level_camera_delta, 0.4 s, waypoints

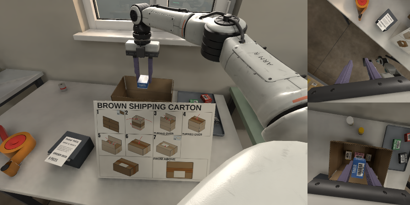R -44 342 571, 0 100 0, 99 0 -15, 44. L -416 242 -4, 0 100 0, 78 0 63, 49. Base. Head -38 40. Camera 579, 0 65 76, 100 0 0

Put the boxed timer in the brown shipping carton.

R500621502500500500492 B500500500
